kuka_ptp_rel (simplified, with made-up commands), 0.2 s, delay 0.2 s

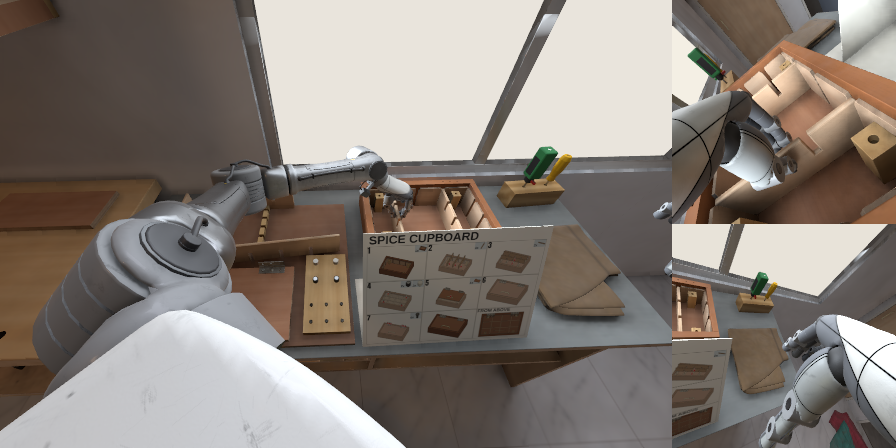R joints 67 53 -44 129 58 -103 77, 604 -153 407, 0 0 -100, 100 0 0, 104, tips 9 -10 133, 25 112 135, 7 113 135, -11 113 131. L joints 38 51 -42 85 83 -47 -29, 703 297 72, 6 -9 -99, -61 78 -11, 2, tips 17 -41 133, 25 -60 135, 7 -58 135, -12 -46 60. Torso joints 805. Base. Head 41 48. Camera 116 53 701, 50 44 -75, 65 -76 0

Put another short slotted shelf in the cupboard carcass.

L: PTP_REL {A1 0.02, A2 -0.02, A3 0.00, A4 -0.05, A5 0.02, A6 -0.01, A7 -0.03}
L: GRIP(0.0)
L: SET_thumb({thumb_x -1.5, thumb_y 10.0, thumb_z 9.5})
L: SET_index({index_x 2.0, index_y -6.2, index_z 3.6})
L: SET_middle({middle_x 1.0, middle_y -5.2, middle_z 3.9})
